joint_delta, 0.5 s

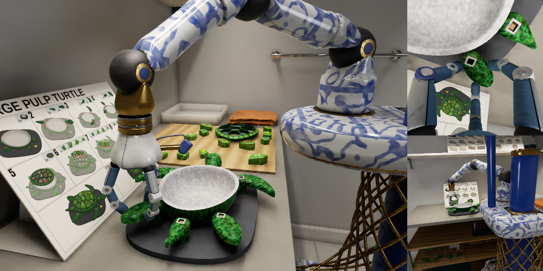R joints -31 66 26 62 -28 56 -27, 500 421 865, 2 2 -100, 9 100 3, 46, tips 0 -31 146, 29 16 146, -25 15 146. Torso joints 591. Base. Camera 272 847 1149, 22 -93 -29, -97 -23 -1

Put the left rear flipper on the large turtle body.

R499507498499498493501485t501510497i482491493m513494495 B500500500
